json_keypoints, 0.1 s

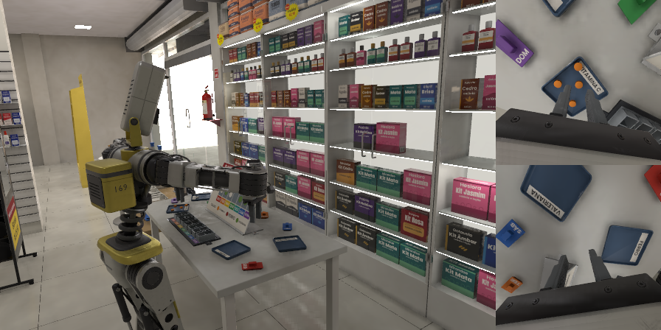R 377 -291 100, -1 1 -100, -96 -26 0, 40. L 409 309 55, 0 0 -100, 0 -100 0, 28. Base. Camera -534 -1210 589, 68 71 -20, 71 -70 -5
{"right": {"points": [378.0, -292.0, 220.0, 406.3, -283.3, 99.9, 348.4, -299.1, 100.1]}, "left": {"points": [408.2, 308.9, 174.8, 408.6, 284.7, 54.9, 408.7, 332.7, 54.8]}, "base": [0.0, 0.0, 0.000]}

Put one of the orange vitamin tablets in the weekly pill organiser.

{"right": {"points": [379.5, -301.5, 220.6, 408.0, -293.6, 100.5, 350.0, -308.8, 100.7]}, "left": {"points": [408.5, 309.6, 173.1, 408.9, 285.5, 53.2, 408.9, 333.5, 53.1]}, "base": [0.1, 0.0, 0.000]}
